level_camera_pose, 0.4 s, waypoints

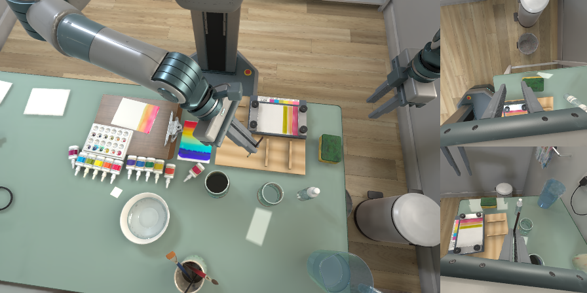R 75 544 182, 60 77 -24, -38 1 -92, 5. L 439 592 317, 0 100 0, -8 0 -100, 40. Base. Camera 770, -1 95 32, 100 1 0
R519636296560577476462501408005 L610648329500600500492500400040 B500500500

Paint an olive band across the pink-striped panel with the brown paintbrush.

R498644278556578472455500410000
